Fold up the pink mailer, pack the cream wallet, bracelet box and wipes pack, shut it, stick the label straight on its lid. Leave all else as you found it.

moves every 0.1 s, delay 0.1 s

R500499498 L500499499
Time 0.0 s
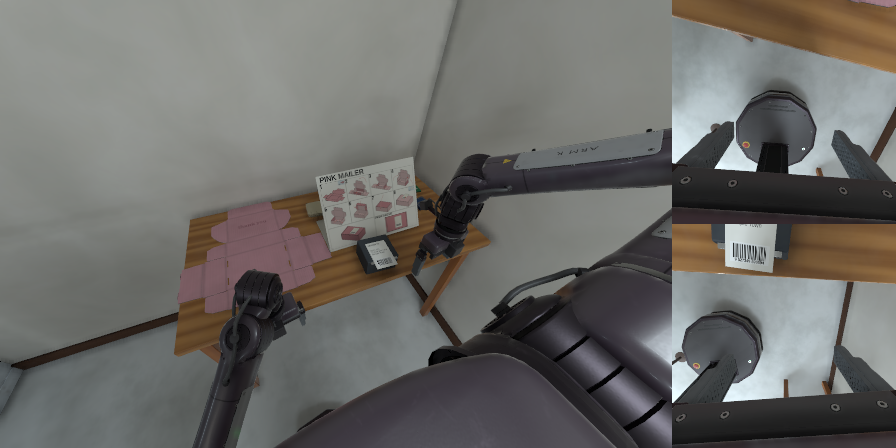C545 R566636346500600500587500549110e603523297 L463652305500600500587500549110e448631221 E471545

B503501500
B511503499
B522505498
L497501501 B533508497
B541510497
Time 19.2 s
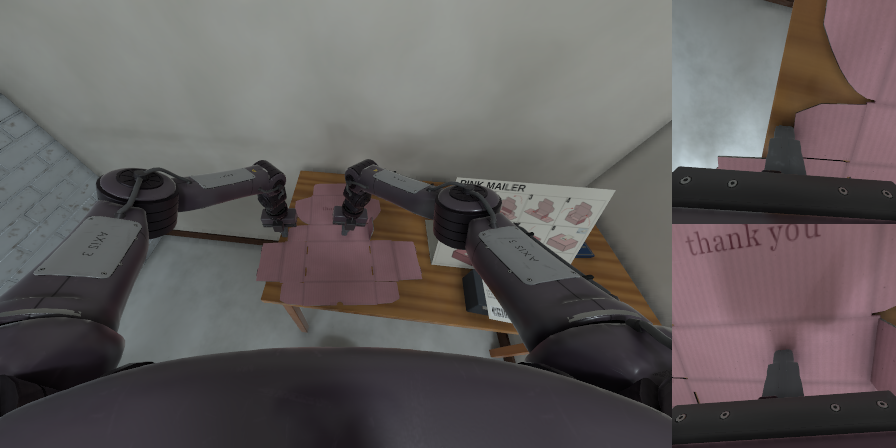C555 R506681365485599500599515501000e553580309 L452682363500600500600500502000e422571308 E500555

L504498499500500497500
L504494499500500494500
L505491499500500489500
L506489499500500484500
L508486499500501481500
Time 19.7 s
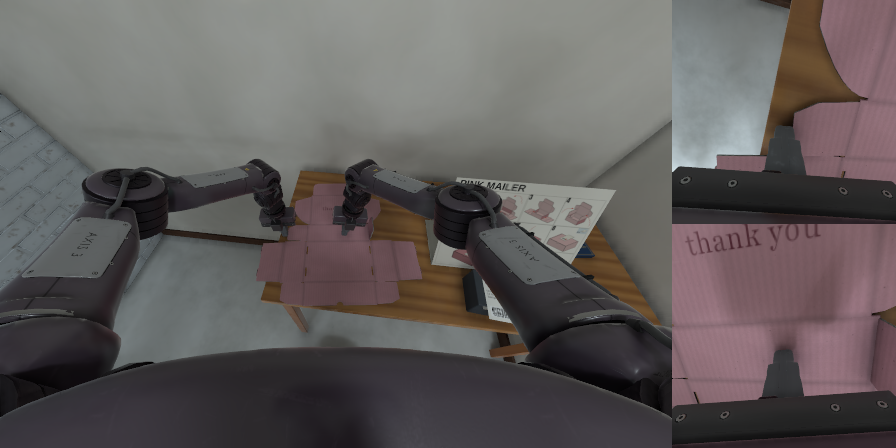C555 R506681365485599500599515501000e553580309 L452680363507600500600493502000e417571307 E500555

L511484499500501480500
R501508498500500501500 L514484499500500481500
L516485499500500482500
L520488500500501486500
L524493500
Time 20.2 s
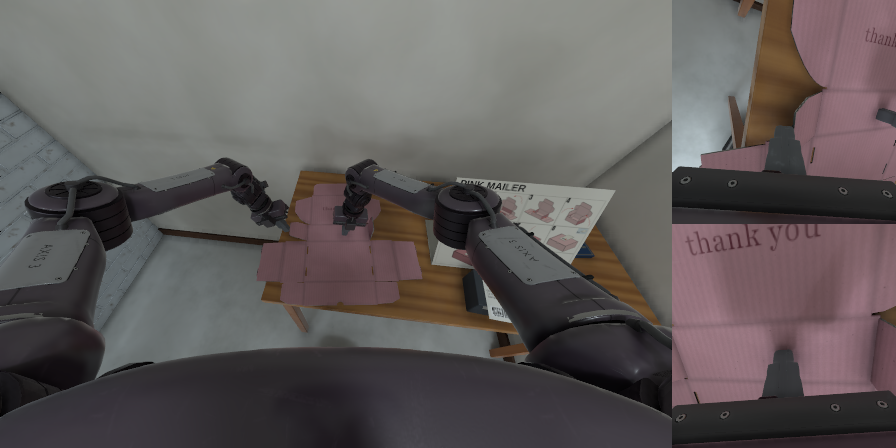C555 R506681365485599500599515501000e554580309 L456672364540591501591460502000e405571301 E500555

L529497500500500504500e516497511
L531500500500500514500
L534503501500500518500
L535507500500500518500
L529514500500500515500
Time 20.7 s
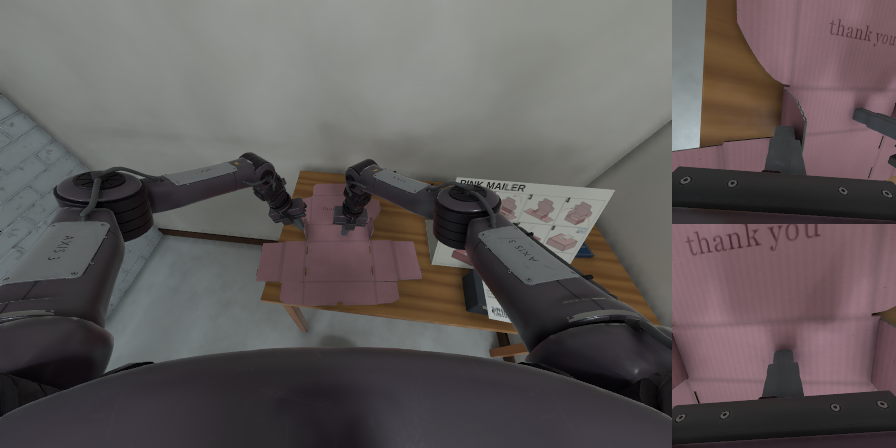C555 R506681365484599500599516501000e553580309 L471671364530595500595470501000e415570307 E500555

L522519500500500511500
L513519500500500506500
L508514499500500503500
L503508500
L500501497
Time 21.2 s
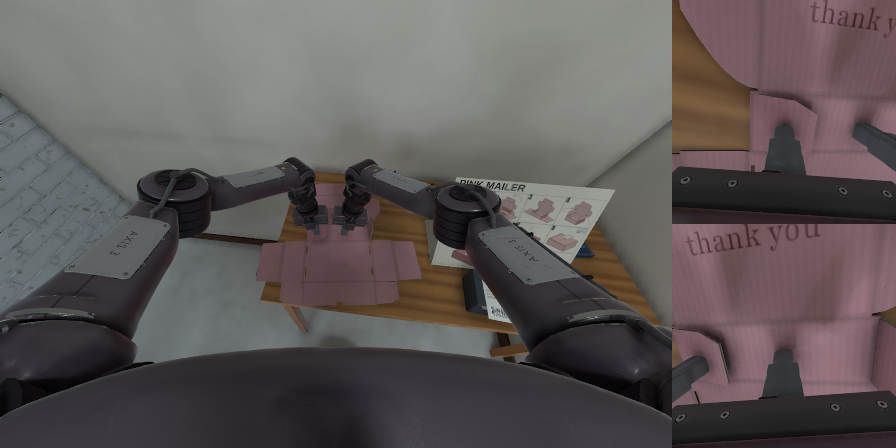C555 R505681365484599500599516501000e553580309 L481679364513599500599487501000e435574310 E500555

L497489486500500498500
R501505496 L495478472500500496500e457485497
R503490491e518492503 L493479460e454486493
R507474482 L495487452e462493490
R515471470 L499491448e470498489
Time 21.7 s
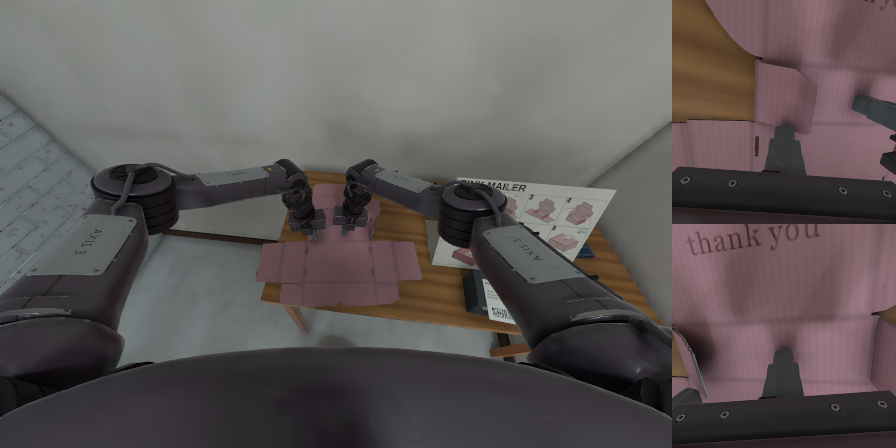C555 R506679362484599500599516501000e557578308 L480673352516599500599484501000e420569307 E500555

R523481460 L501492446e476500489
R529490458500500499500 L502494446e481501490
R532495461499500497500 L502496448e484502491
R534498464499500496500 L501497449e487503492
R535499466500500496500 L500496453e489502493
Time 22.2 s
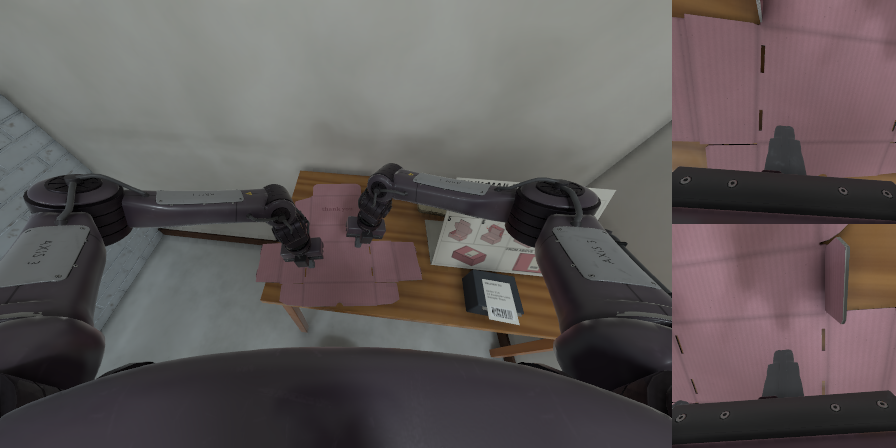C555 R518670344486599500599514501000e584574304 L479669324516599501599484501000e405569301 E500555

R536499465500500496500 L500497471e495502496
R537499464499500496500 L501499490
R537499465499500495500 L501500498
R536499466500500495500
R535499465500499496500
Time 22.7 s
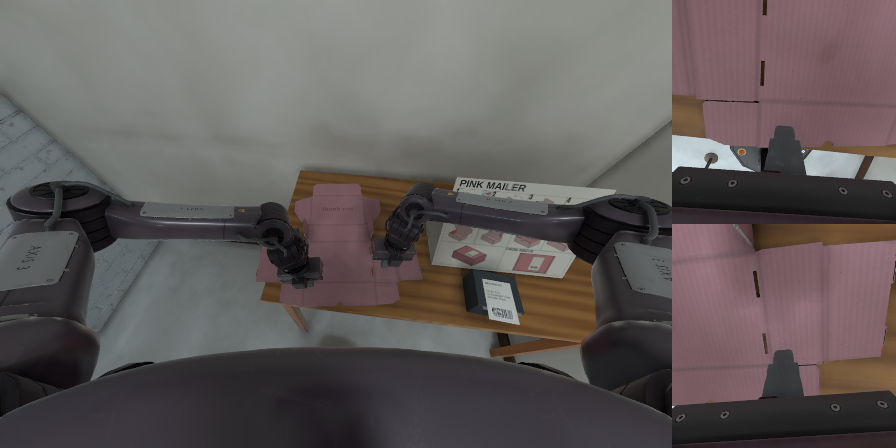C555 R538669325495600500600505501000e602571293 L480668311516599500599484501000e402569299 E500555

R532498467500499496500
R520498479
hold
hold
R499500500
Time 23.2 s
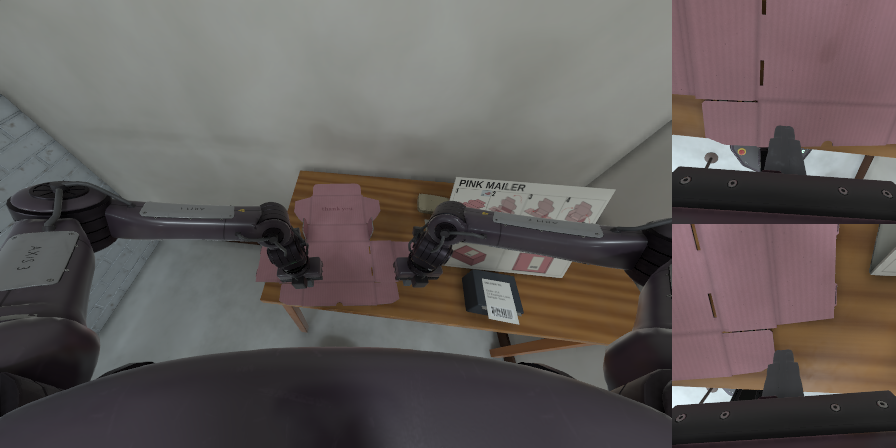C555 R551669313500600501600500502000e612569283 L479668311516599500599484501000e401569300 E500555

hold
hold
R501517494e496505503 L500513494
R501533491 L500527490
R499530493 L500529492
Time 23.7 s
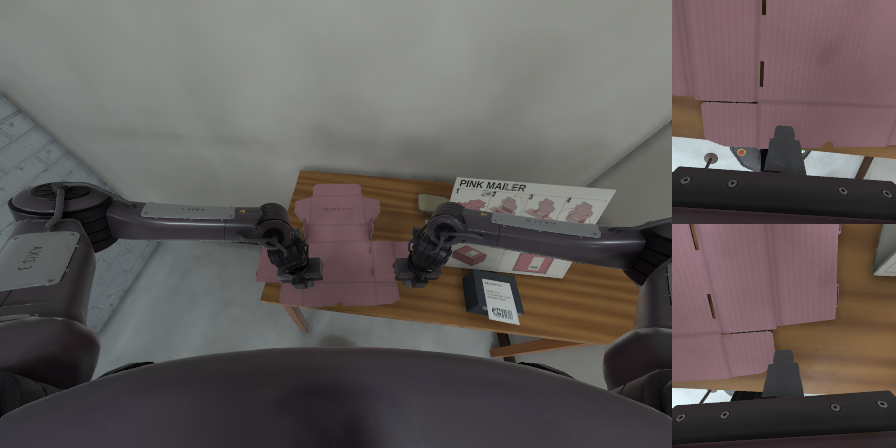C555 R552672312500600500600500502000e612570284 L480670311516599500599484501000e402571299 E500555

R498519497 L499523498
R499509499 L499517499
R499502499 L499513498
R496500499 L500509499
R493500500
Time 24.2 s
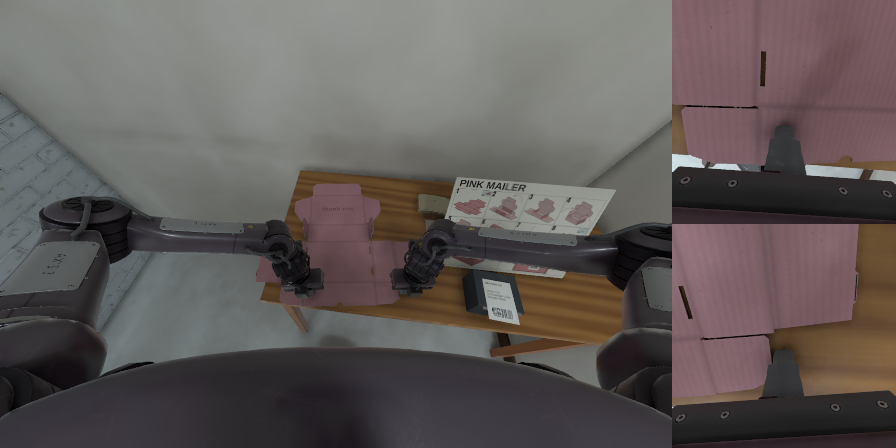C555 R551681310500600500600500502000e610574284 L480681309516599501599484501000e404577299 E500555

R493500501
R492500501 L500509498
hold
R492499501
R493497501500500503500
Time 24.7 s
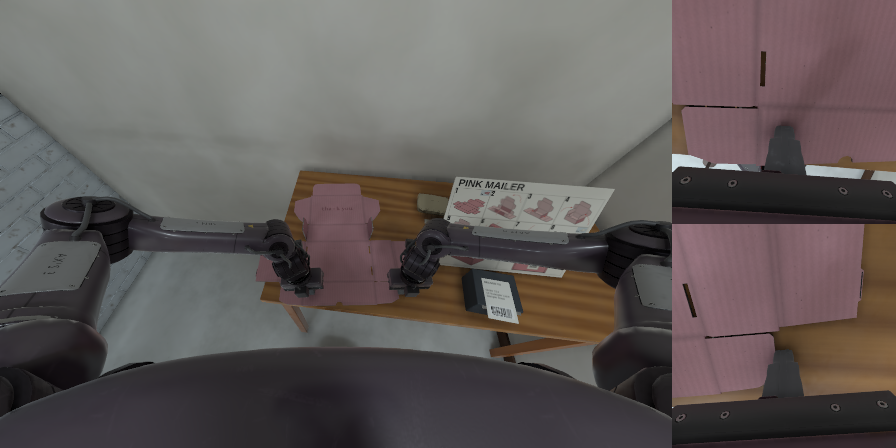C555 R550681311501600500600499502000e608575287 L479681310515599501599485501000e404577299 E500555

R493494501500500507500
R492490501500500513500
R491487501500500517500
R489485501500500519500
R486484501500500520500
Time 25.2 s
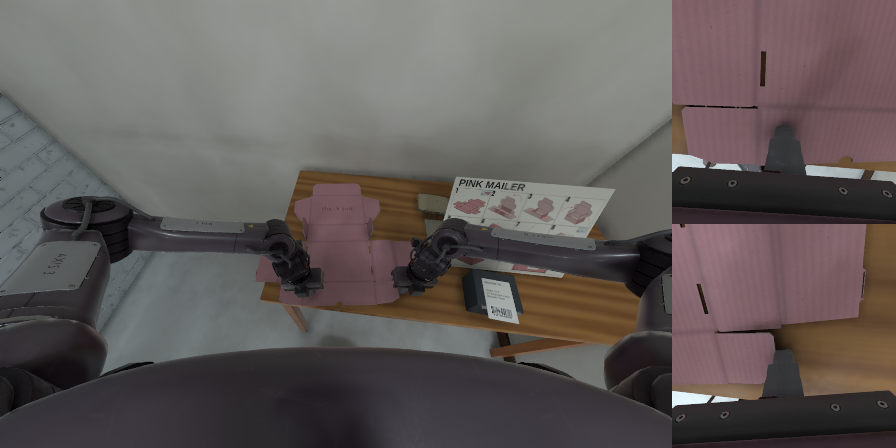C555 R549678310487599499599513502000e614572280 L479680310515599500599485501000e404577299 E500555

R483483501500500521500
R480484501500500520500
R477488501501500514500e503496495
R477493500500500506500e499498504
R474496499500500496500
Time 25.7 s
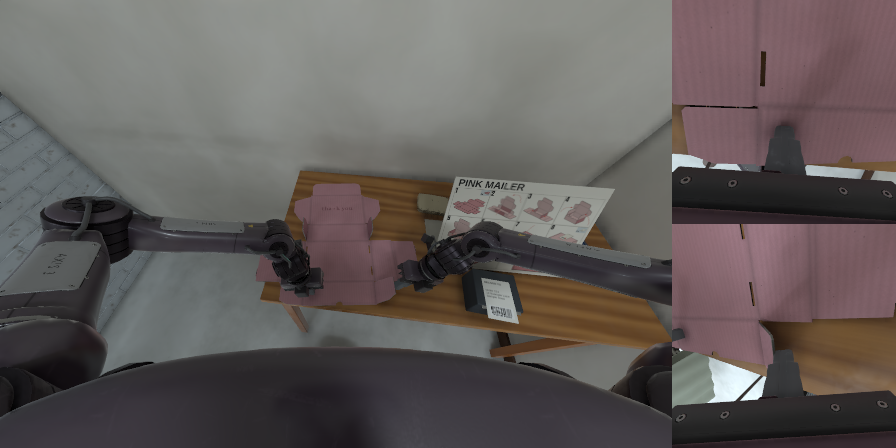C555 R542671311456590499590544501000e621569270 L479681310515599501599485501000e404577299 E500555

R470500499500500487500
R466503499500500482500
R466507499500500482500
R471513500501500485500
R477517500501500489500
